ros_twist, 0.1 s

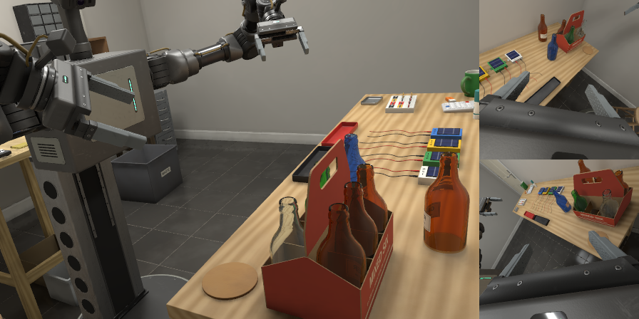R 551 -354 313, 40 75 -53, 66 -64 -40, 110. L 548 267 318, 48 -67 -56, -82 -57 -2, 110. Camera 1002 -791 446, -49 80 -35, 87 48 -13

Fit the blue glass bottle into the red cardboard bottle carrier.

right_twist: {linear: {x: 0.000, y: 0.000, z: 0.000}, angular: {x: 0.00, y: 0.00, z: 0.00}}
right_gripper: {position: 0.110}
left_twist: {linear: {x: -0.004, y: -0.003, z: 0.073}, angular: {x: 0.00, y: 0.00, z: 0.00}}
left_gripper: {position: 0.110}
